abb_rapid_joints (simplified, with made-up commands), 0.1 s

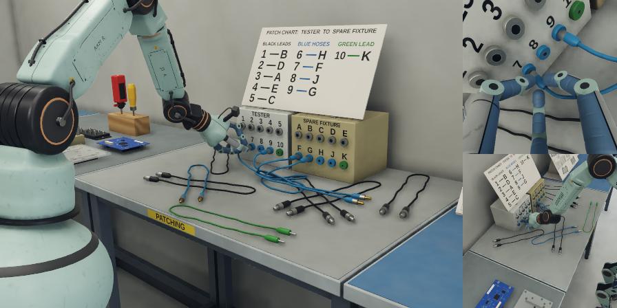R joints -22 41 103 60 -35 128, 637 144 55, 78 -19 -60, -63 -17 -76, 15, tips 0 -15 146, 15 5 145, -14 6 144. Torso joints 272. Base. Camera -370 -846 415, 67 69 -26, 71 -70 -4
MoveAbsJ [-22.1,40.7,102.7,59.8,-35.1,127.8], v10, fine, tool0;
g_MoveTo 14.6;
Set_thumb [0.0,-15.3,145.7];
Set_index [14.7,5.0,144.6];
Set_middle [-13.7,6.1,144.4];
Set_torso [272.0];
Set_base [0.0,0.0,0.0];

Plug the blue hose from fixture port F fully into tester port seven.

MoveAbsJ [-21.9,40.5,104.1,55.4,-35.8,131.3], v200, fine, tool0;
g_MoveTo 15.1;
Set_thumb [0.0,-15.8,145.7];
Set_index [14.6,5.8,145.1];
Set_middle [-13.6,6.0,144.3];
